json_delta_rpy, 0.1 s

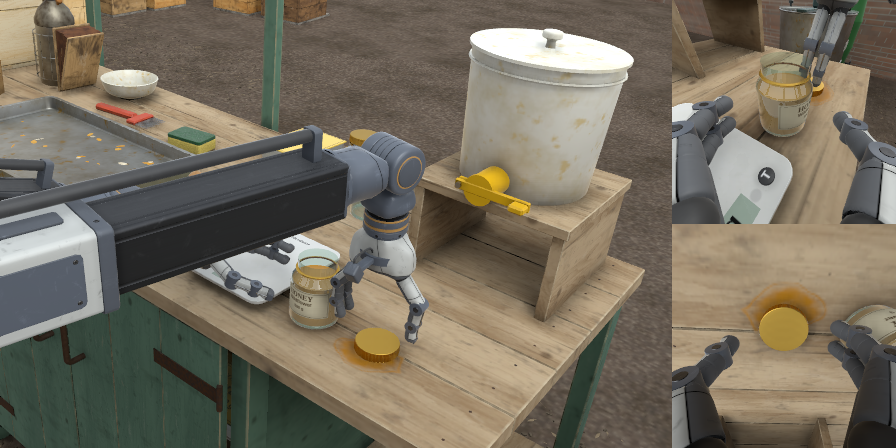R 740 -300 60, 6 1 -100, -10 99 0, 92, tips 0 -55 145, 12 54 147, -12 54 147. L 717 -122 70, 48 -83 -28, -87 -49 -1, 101, tips 0 60 146, 12 -59 147, -12 -59 147. Camera -1 -756 654, 72 52 -46, 62 -78 8

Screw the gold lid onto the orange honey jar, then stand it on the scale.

{"right": {"position": {"x": 1.3, "y": 0.5, "z": -3.9}}, "left": {"position": {"x": 4.1, "y": -7.5, "z": -2.0}, "grip": 0.81}}
